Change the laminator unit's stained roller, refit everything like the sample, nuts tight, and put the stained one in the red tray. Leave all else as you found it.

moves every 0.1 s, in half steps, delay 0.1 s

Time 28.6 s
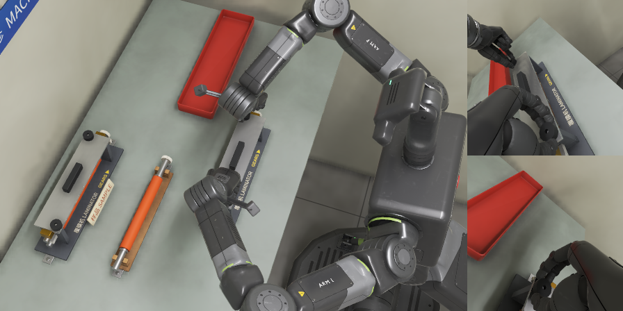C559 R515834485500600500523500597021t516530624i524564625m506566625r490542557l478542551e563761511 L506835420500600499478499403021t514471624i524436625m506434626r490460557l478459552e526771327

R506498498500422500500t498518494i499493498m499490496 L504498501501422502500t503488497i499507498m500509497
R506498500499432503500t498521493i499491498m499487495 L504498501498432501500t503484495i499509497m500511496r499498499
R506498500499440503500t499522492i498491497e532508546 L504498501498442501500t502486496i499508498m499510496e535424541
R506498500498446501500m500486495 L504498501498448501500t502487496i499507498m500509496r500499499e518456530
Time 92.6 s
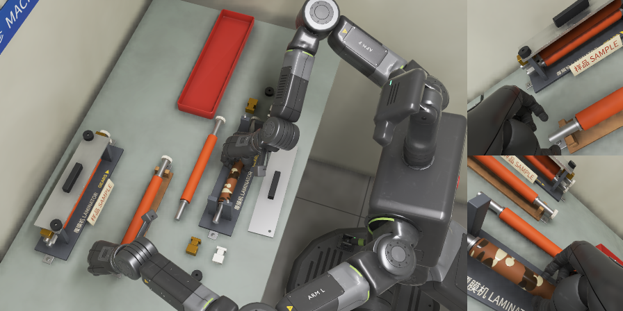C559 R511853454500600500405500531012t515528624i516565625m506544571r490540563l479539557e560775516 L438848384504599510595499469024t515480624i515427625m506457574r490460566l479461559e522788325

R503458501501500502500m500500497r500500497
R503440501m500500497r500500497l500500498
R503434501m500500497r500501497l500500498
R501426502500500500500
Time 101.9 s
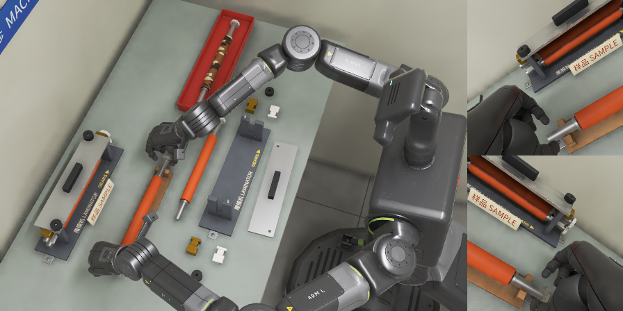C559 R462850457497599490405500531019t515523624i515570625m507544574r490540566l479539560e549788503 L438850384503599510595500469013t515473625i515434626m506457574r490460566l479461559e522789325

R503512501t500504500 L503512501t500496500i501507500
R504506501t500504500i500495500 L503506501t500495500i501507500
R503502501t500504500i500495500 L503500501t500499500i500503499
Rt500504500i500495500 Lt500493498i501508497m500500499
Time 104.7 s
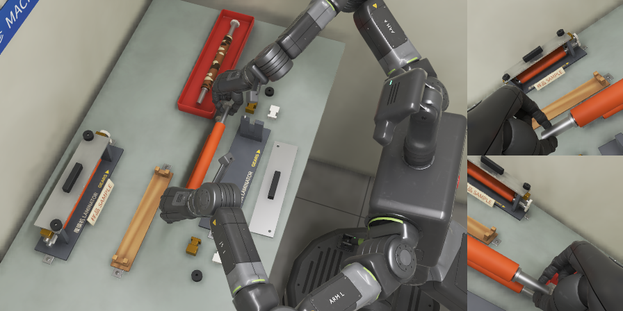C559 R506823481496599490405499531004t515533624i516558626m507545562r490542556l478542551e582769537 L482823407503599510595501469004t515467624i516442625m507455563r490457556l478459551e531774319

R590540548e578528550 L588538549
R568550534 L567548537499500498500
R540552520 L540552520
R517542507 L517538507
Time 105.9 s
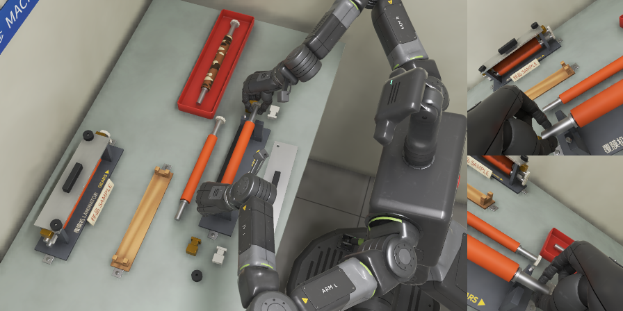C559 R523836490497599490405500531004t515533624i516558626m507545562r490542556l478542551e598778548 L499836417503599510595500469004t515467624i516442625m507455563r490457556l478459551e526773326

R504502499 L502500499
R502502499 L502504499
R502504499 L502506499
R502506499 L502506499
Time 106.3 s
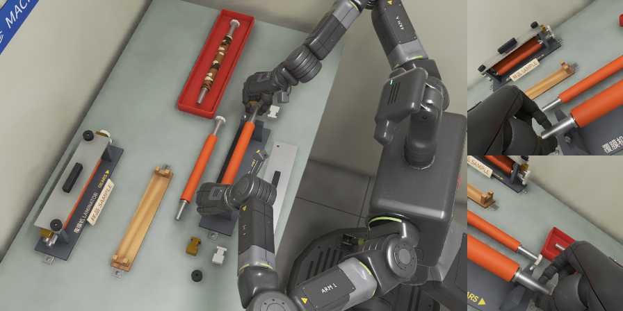C559 R523837490497599490405500531004t515533624i516558626m507545562r490542556l478542551e598778549 L499836417503599510595500469004t515467624i516442625m507455563r490457556l478459551e526774326

R501512497 L502510499
R502518499 L502518499
R502526499 L502526499
R502530499 L502530499e494506506
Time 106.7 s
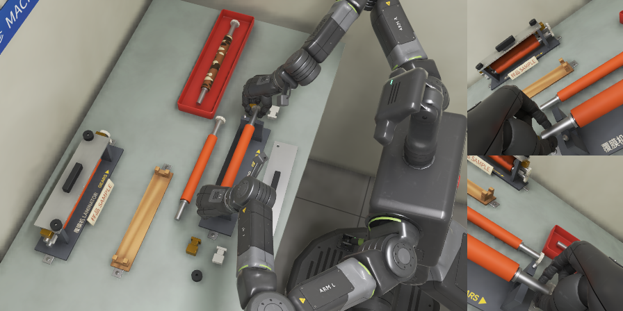C559 R523840490497599490405500531004t515533624i517558626m507545562r490542556l478542551e598779549 L499840417503599510595500469004t515467624i516442626m507455563r490457556l478459551e525775326

R502534499 L502532499
R502536499 L502536499
R502538499e489514497 L502538499
R501536497e492510501 L502536499
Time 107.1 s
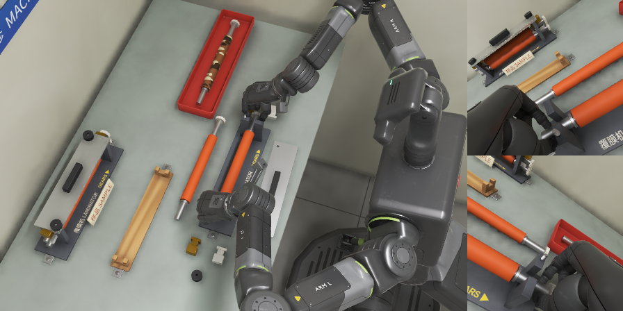C559 R523848490497599490405500531004t516533624i517558626m507545562r490542556l478542551e596783549 L499847417503599510595500469004t515467624i516442626m507455563r490457556l478459551e524778327

R504524499 L502526499
R502510499 L502512499
hold
Rt503518494r500501500
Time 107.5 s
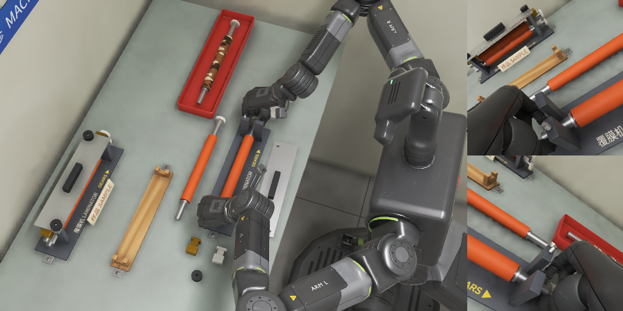C559 R523853490497599490405500531004t515533624i517558626m507545562r490542556l478542551e595785549 L499852417503599510595500469004t515467624i516442625m507455563r490457556l478459551e522780328

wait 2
R502500499t501509498i501491497 L502500499t501491497i502509497
R502502499t499500500i500499500r500499500 Lt501500500i500501500
R502500499t500499500i500501500 L502500499498500501500t500501500i500499500
R502498499t500499500i500502500 L502498499t500501500i500498500
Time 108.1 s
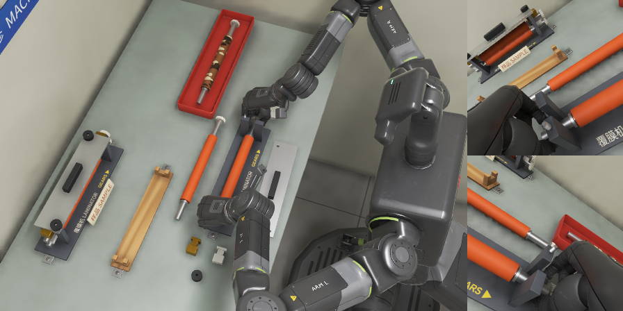C559 R523853490497599490405500531006t515532625i516559626m507545562r490542556l478542551e595785549 L499852417503599510595500469005t515468624i516441626m507455563r490457556l478459551e522781328

R502496499t500498500i500502500 L502496499t500502500
R502490499t500497500i500502500 L502490499t500503500i500498500
R502474499t500492500i499509500m500499504r500500503l500499503 L502476499t500508500i499491500m500501504r500502504l500500502
R504460501t500488500i499514500r500499504 L501464497t500512500i499486500r500501504l500501503
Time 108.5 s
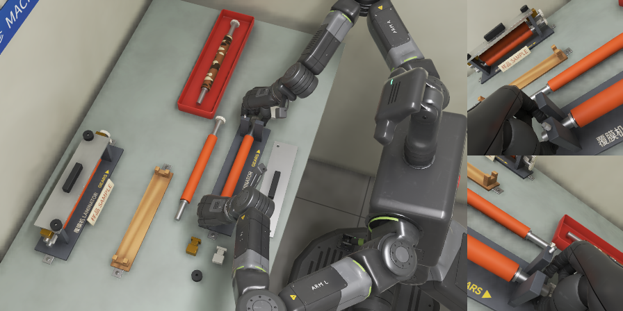C559 R523852490497599490405500531010t515529625i516562626m507545563r490542556l478542551e595785549 L499852417503600509595500469009t515471624i516439626m507455563r490457556l478459551e522780328

R509462508i499513500m500499508r500497505l501498506 L503468489t500511500i499487500m500501508r500502507l501502506
R517476520m500499507r500499506l500499503 L505482475t500506500l500501504
R531496538500498500500m500500506l501498503 L505500452503500501500m500500506r500500503l500500503
R546512556501496502500m499500504r500501503l501499503 L505514431r500500502l500500502
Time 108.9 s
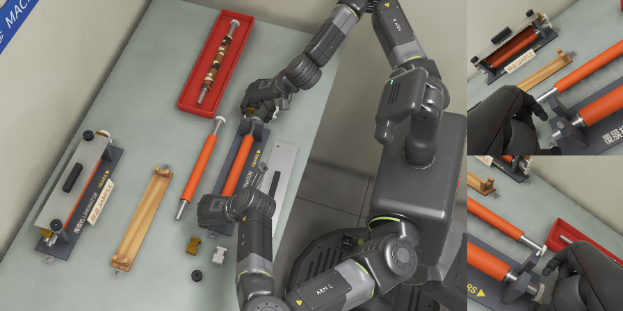C559 R525846493497599490405500531027t515518625i515576626m507543571r490540563l478540556e599783550 L499847413503600509595500469027t515482624i515424626m507456571r490459563l478460556e525779325

R554524567501496502500r500500502 L506522416503498501500m499500503r500500502e558538420
R554528567m500500501 L507524413e565546422
R545528555500498500500r500500501l500500501 L506522429501498502500m500500501r500500502l501500501e558550433
R532522540 L503518446e548542453
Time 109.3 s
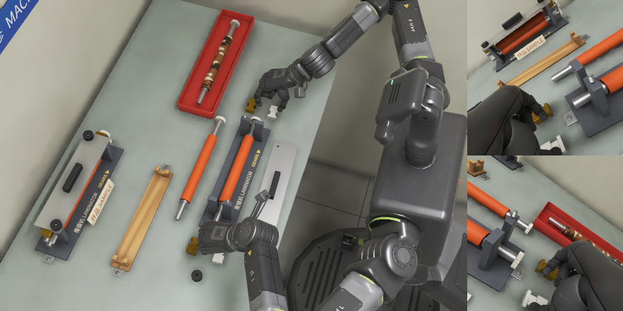C559 R535851506496599490404499529028t515518625i515576626m506544574r490540566l479539559e617790556 L500851397502599511595501470028t515483624i515424626m506457574r490459565l478460558e536786309

R518512522500498500500 L501510470
Ll500501501
hold
hold
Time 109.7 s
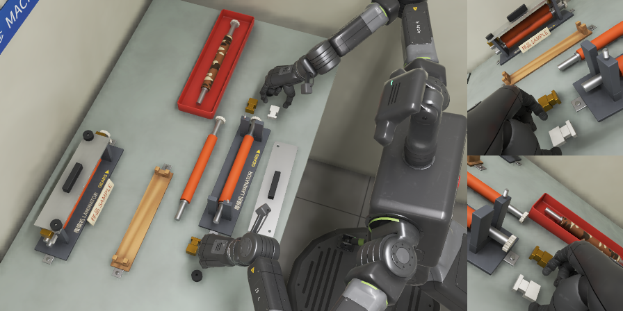C559 R538854510496599490404499528028t515517625i515576626m506544574r490540566l479539559e626794556 L500853392501599511595502470028t515483624i515424626m506456574r490459566l479461559e542792303

hold
hold
R499498498 L499498498
hold
hold
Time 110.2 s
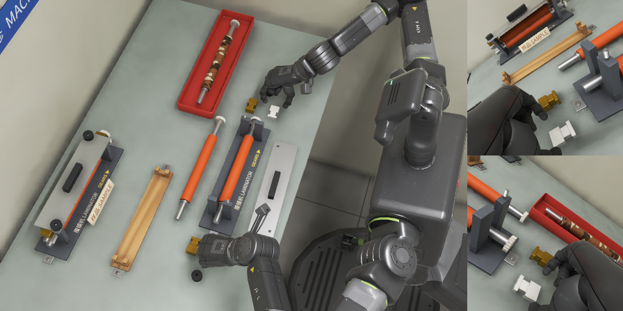C559 R538854510496599490404499528028t515517625i515576626m506544574r490540566l479539559e626794556 L500853392501599511595502470028t515483624i515424626m506456574r490459566l479461560e542792303

R500498500
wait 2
R502512499t500506500i500494500 L500512500499500498500t500495500i500507500
R500524500501500497500e490496501 L500526500499498496500
R500528500i500493500 L500528500t500495500i500507500
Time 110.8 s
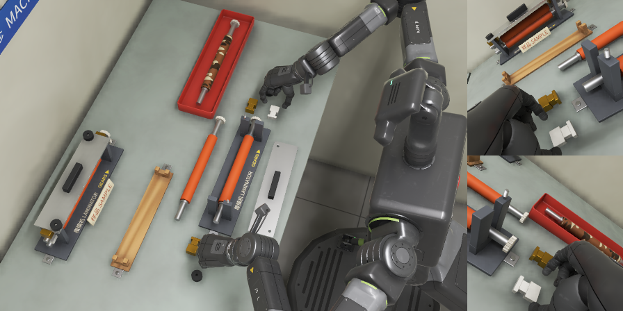C559 R538854510496599490404499528026t515519625i515575626m506544574r490540566l479539559e625794556 L500854392502599511596501470026t515482624i515425626m506456574r490459566l479461560e542792303

R500520500t500505500i500493500 L502522499t500496500i500507500
R502514499t500505500i500493500 L502514499t500496500i501507500
R502508499t500505500i500493500 L502506499t500496500i501508500
Rt500505500i501493500 L502502499t500495500i501508500
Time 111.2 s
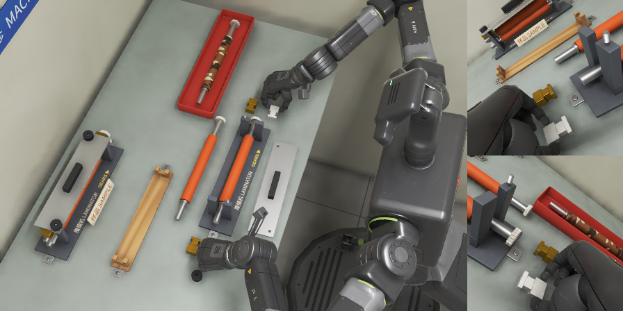C559 R538859510497599490404500528014t515525625i515566626m507544574r490540566l479539559e624794556 L500859392503599510596500471015t515476625i515435626m507456574r490459566l479461560e540793304

Rt500503499i501495498 Lt500498500i500504499
Rt500509497i501490496m500500498r500500498l500501499 Lt500492498i501509497m500500498r500500498l500499499
Rt501515496i502486495m500500497r500500497l501500497 Lt501486496i502513494m500500497r500500497l501500497
Rt501516496i502485496m500500497l501500497 Lt501485496i502515495m500500497l501499497
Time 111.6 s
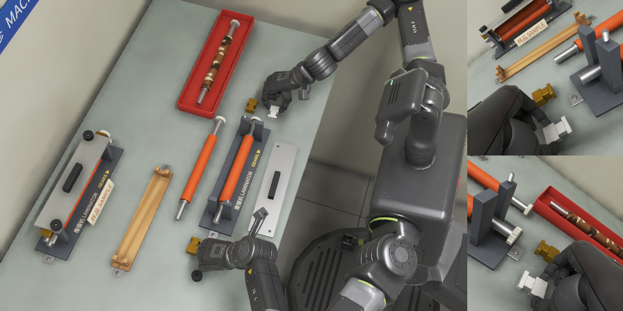C559 R538860510497599490404500528012t515526625i516563625m507544574r490540566l479539559e623794556 L500860392503599510596500471013t515475625i516438626m507456574r490459566l478461559e540793304

Ri502486496m500500497r500500497l501500497 Lm500500497r500500497
Rm500500497r500500497 Lm500500497r500500497l501500497
Rm500500497l500500498 L500496500m500500497l500500498
R500494500m500500497r500500497l500500498 L500494500m500500497r500500497l500500498
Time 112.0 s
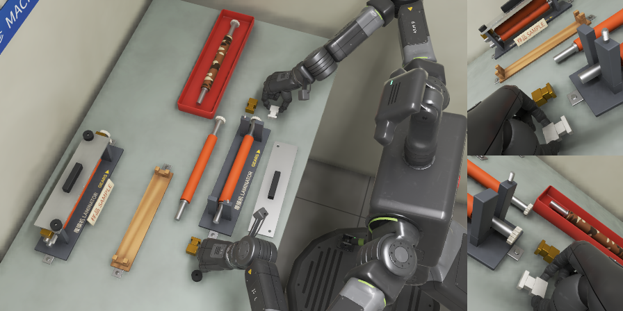C559 R538860510497599490404500528011t515527624i515563626m507544570r490540562l479539555e623794556 L500860392503599510596500471012t515474624i515438626m507456570r490459562l479460556e540793304

R500482500 L501480502m500500497l500500498
R499462498m500500497r500501497l500501498 L502456506m500500497r500499497l500499498
R494444489 L500428519
R486430475500502500500m500500497l500501498 L500410538500502500500m500500497r500499498l500499498
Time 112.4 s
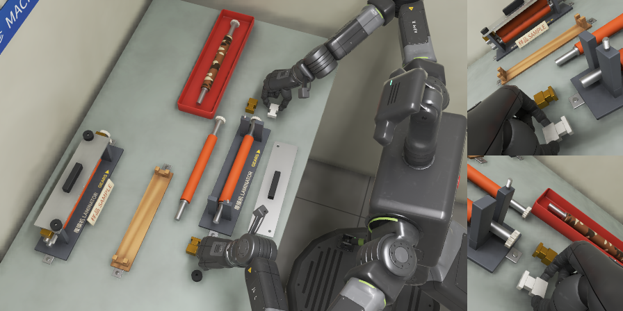C559 R537857510497599490404500528011t515527624i515563626m507544567r491540559l479540553e624793556 L500856392503599510596500471012t515474624i515438626m507456566r490459559l479460553e541792304

R472424461r499501498l500501499 L499400555e467442540
R465428452500502500500 L500400563500502500500m500499498r499499498l500499499e464432552
R461436445500504500500m500501499r499501499l500501499 L499408568500502500500e465430560
R457442440 L498422572
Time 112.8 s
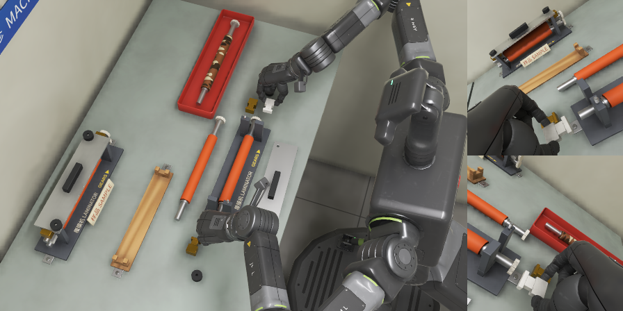C559 R533842503497599490404500529011t515527624i515563626m507544564r490542556l478541551e616786555 L499837402503599510595500470012t515474624i515438626m507456564r490458557l478459551e535782311

R460452442e429446469 L499450568
R467470450498502501500e442458471 L500492552
R475486464e457478478 L502524533502502499500
R486506477e472500490 L501544516
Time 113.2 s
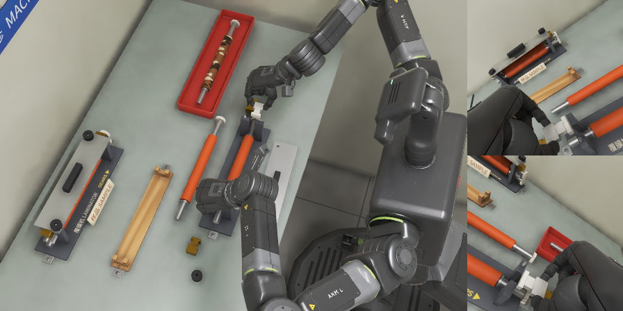C559 R524833492497599490405500531012t515527624i515563626m507545563r490542556l478542551e601776549 L499827415503599510595500470012t515474624i515438626m507455563r490458556l478458551e528772324

R495512491 L501540504
R501508497 L503524501
hold
L504498499
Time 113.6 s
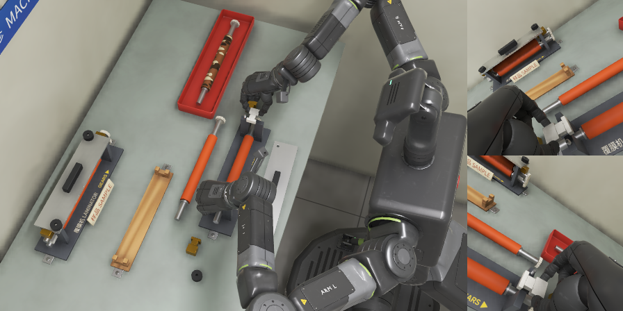C559 R522835489497599490405500531012t515527624i515563626m507545563r490542556l478542551e597776547 L499835417504599511595500469012t515474624i515438626m507455563r490458556l478458551e526775326

hold
hold
R500500500 L500498500498500501500
R502502499502502499500 L498500501497500499500
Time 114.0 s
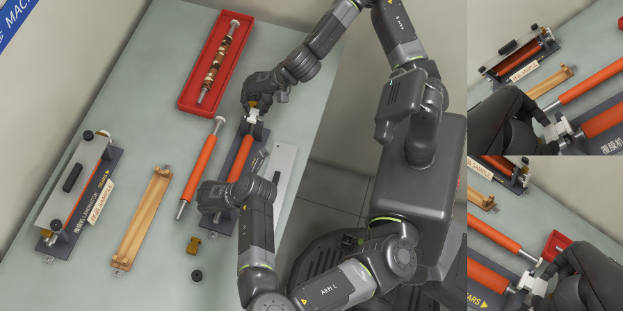C559 R522835489497599490405500531012t515527624i515563626m507545563r490542556l478542551e598776548 L499835417504599511595500469012t515474624i515438626m507455563r490458556l478458551e526775326

R502502499 L498502501
R502504499500502500500 L500504500497500499500
R502504499 L502504499
R502504499 L502504499
